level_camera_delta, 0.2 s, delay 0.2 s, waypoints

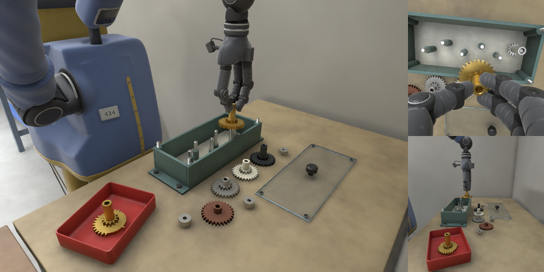R 78 289 710, 0 100 -1, 64 1 77, 5, tips 0 -14 176, 15 14 178, -15 12 178. Base. Camera 1283, 0 48 88, 100 0 0

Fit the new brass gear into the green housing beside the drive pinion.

R507526560501499500495t500514494i500488495m500490496 B499500500
